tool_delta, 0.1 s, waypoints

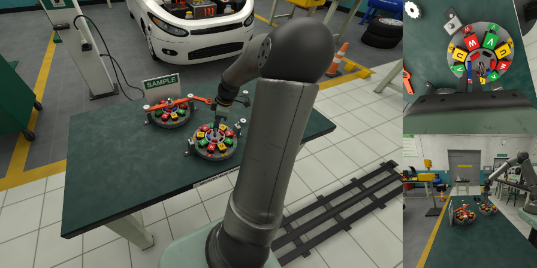R 68 559 553, -18 98 2, -11 0 -99, 9. Camera 671, 0 75 66, 100 0 0

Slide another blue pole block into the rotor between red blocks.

R501500505500500501491
